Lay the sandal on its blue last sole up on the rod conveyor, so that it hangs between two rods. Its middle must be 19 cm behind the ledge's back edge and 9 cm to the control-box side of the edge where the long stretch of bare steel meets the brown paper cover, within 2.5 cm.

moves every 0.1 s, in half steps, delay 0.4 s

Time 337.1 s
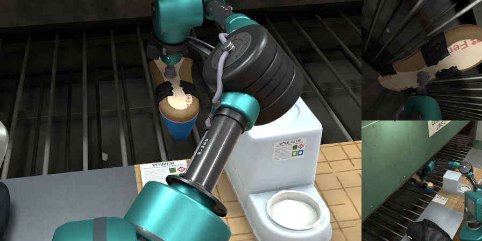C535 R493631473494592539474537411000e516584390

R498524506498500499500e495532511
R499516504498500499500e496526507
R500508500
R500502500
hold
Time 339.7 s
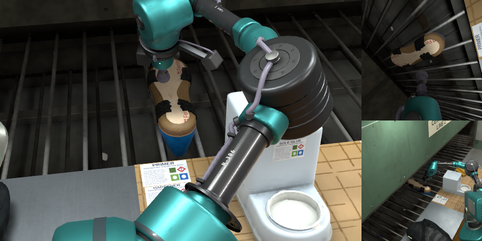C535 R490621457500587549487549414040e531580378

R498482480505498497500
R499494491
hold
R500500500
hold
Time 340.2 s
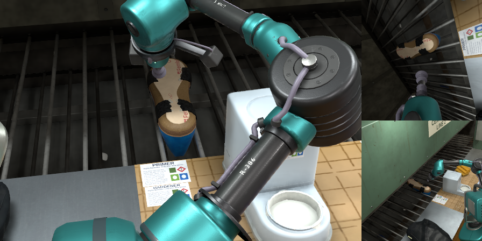C535 R489613447502582558494558418040e536576370

hold
hold
hold
hold
hold
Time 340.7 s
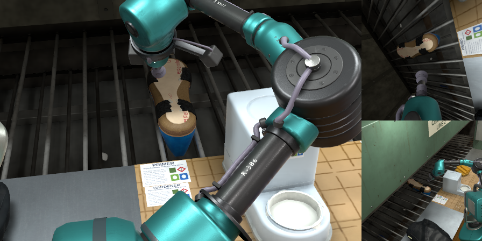C535 R489613447502582557494557418040e536576370

hold
hold
hold
hold
hold
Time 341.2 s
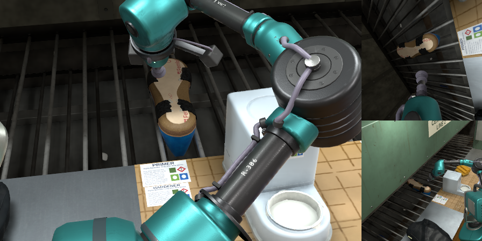C535 R489613447502582557494557418040e536576370

done
